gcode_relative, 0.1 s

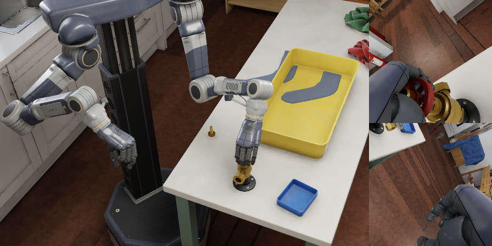R 444 -278 279, 24 -24 -94, 71 71 0, 14, tips 15 26 125, 15 67 125, 6 44 74, -10 40 66, -21 39 60. L 533 125 143, 0 1 -100, -54 84 1, 48, tips 15 -16 124, 21 -79 125, 4 -78 125, -13 -79 122, -27 -80 109. Base. Camera 1482 -633 1405, -65 36 -67, 54 84 -7

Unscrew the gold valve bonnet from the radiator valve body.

T1 G91 G1 X0.0 Y0.0 Z0.0 A0.0 B0.0 C0.0 S14.0
T2 G91 G1 X0.4 Y0.6 Z0.4 A0.1 B0.0 C-11.8 S42.0
T2 M100 (thumb) 0.4 -7.4 -1.0
T2 M100 (index) 0.0 4.6 -0.6
T2 M100 (middle) 0.0 2.1 -0.4
T2 M100 (ring) 0.0 2.1 0.0
T2 M100 (little) 0.0 1.6 0.0
